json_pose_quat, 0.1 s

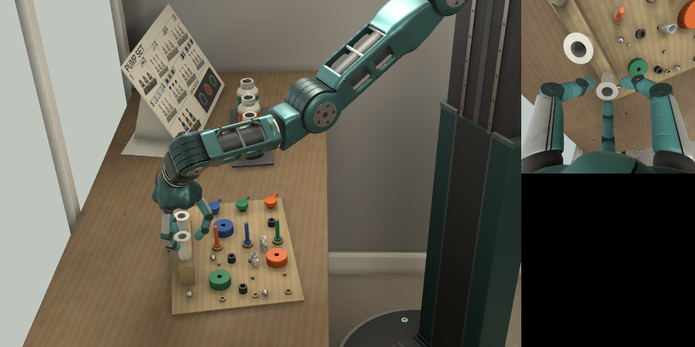R 644 -84 121, 0 0 -100, -12 99 0, 45, tips 0 -31 152, 26 15 152, -26 15 152. Base. Camera 1084 1072 1094, -40 -73 -56, -86 51 -5
{"arm": {"position": [0.644, -0.084, 0.121], "rotation": [0.001, 0.061, -0.998, 0.000], "gripper": 0.045, "thumb": [0.000, -0.031, 0.152], "index": [0.026, 0.015, 0.152], "middle": [-0.026, 0.015, 0.152]}, "base": [0.000, 0.000, 0.000]}

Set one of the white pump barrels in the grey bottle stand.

{"arm": {"position": [0.644, -0.085, 0.112], "rotation": [0.000, 0.061, -0.998, 0.000], "index": [0.026, 0.016, 0.152], "middle": [-0.026, 0.016, 0.152]}}
